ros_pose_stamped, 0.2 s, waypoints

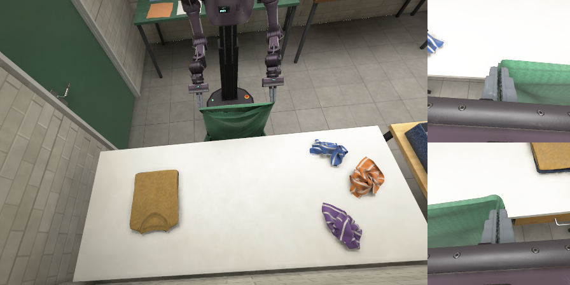R 614 -217 1078, 74 -1 -67, -2 -100 0, 2. L 621 197 1079, 74 -1 -67, -1 -100 0, 4. Base. Camera 1338 -96 2014, -45 -5 -89, 5 99 -9
right_pose: {position: {x: 0.6139, y: -0.2167, z: 1.0783}, orientation: {x: 0.914, y: -0.008, z: 0.406, w: 0.003}}
right_gripper: {position: 0.0022}
left_pose: {position: {x: 0.6208, y: 0.1973, z: 1.0786}, orientation: {x: 0.914, y: -0.005, z: 0.406, w: 0.004}}
left_gripper: {position: 0.0039}
base: {forward: 0.0000, left: 0.0000, turn_left: 0.000}

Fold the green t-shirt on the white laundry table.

right_pose: {position: {x: 0.6136, y: -0.2164, z: 1.0595}, orientation: {x: 0.913, y: -0.009, z: 0.407, w: 0.003}}
right_gripper: {position: 0.0000}
left_pose: {position: {x: 0.6198, y: 0.1969, z: 1.0598}, orientation: {x: 0.914, y: -0.005, z: 0.406, w: 0.003}}
left_gripper: {position: 0.0023}
base: {forward: 0.0001, left: 0.0000, turn_left: 0.000}
